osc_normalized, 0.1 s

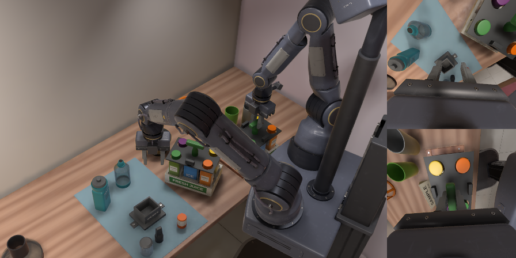R 296 -197 940, 0 0 -100, -96 26 0, 19. L 499 196 961, 0 0 -100, -84 -54 0, 46. Base. Camera -133 1028 2092, 37 -63 -68, -85 -53 4

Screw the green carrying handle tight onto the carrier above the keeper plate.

[0.000, 0.000, 0.000, 0.000, 0.000, 0.000, 0.28, 0.000, 0.000, 0.000, 0.000, 0.000, 0.000, 0.16, 0.000, 0.000, 0.000]
